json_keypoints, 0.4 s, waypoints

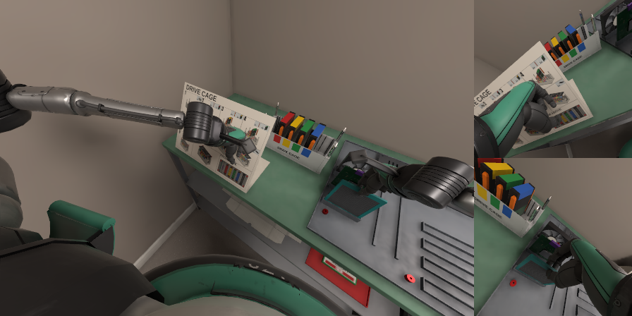R 400 -260 152, -1 0 -100, 94 -34 -1, 2, tips 15 38 124, 24 54 125, 6 54 125, -10 40 61, -21 39 56. L 395 121 179, 0 -1 -100, -97 26 0, 9, tips 15 -30 124, 15 -63 125, 7 -44 75, -10 -41 66, -22 -39 59. Base. Head 17 49. Camera 87 22 563, 61 19 -77, 28 -96 -1
{"right": {"points": [400.7, -259.6, 272.1, 389.6, -256.0, 152.2, 410.0, -263.4, 152.0], "thumb": [15.2, 37.5, 123.8], "index": [23.8, 54.3, 124.6], "middle": [5.7, 54.1, 124.8], "ring": [-10.0, 40.3, 61.3], "little": [-20.8, 39.4, 55.6]}, "left": {"points": [395.7, 122.0, 299.2, 381.5, 125.0, 179.3, 409.0, 117.7, 179.2], "thumb": [15.1, -30.1, 124.3], "index": [15.1, -63.3, 125.4], "middle": [6.6, -43.9, 74.6], "ring": [-10.0, -40.6, 65.9], "little": [-21.7, -39.4, 59.3]}, "base": [0.0, 0.0, 0.000], "head": [0.288, 0.849]}

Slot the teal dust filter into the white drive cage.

{"right": {"points": [399.6, -259.7, 298.4, 390.4, -256.1, 178.4, 409.1, -263.1, 178.4], "thumb": [16.3, 48.1, 120.5], "index": [22.8, 48.3, 122.6], "middle": [5.5, 48.9, 122.4], "ring": [-9.7, 41.4, 56.6], "little": [-21.2, 40.4, 52.5]}, "left": {"points": [395.7, 121.8, 299.2, 381.5, 125.0, 179.2, 409.2, 117.8, 179.2], "thumb": [14.6, -30.5, 124.9], "index": [15.0, -63.2, 125.9], "middle": [6.6, -43.8, 74.5], "ring": [-10.0, -40.7, 65.4], "little": [-21.3, -39.4, 58.5]}, "base": [0.0, -0.2, -0.001], "head": [0.287, 0.847]}
